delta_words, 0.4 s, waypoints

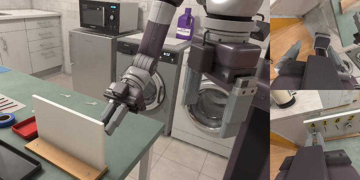R -56 309 436, -43 51 -74, -86 1 51, 17. L 133 177 308, 0 100 0, -35 0 94, 94. Base. Camera 418, 2 42 91, 100 -6 0

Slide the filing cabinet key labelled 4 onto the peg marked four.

R left 6 down 3 near 10 close 5 L right 0 B500500500
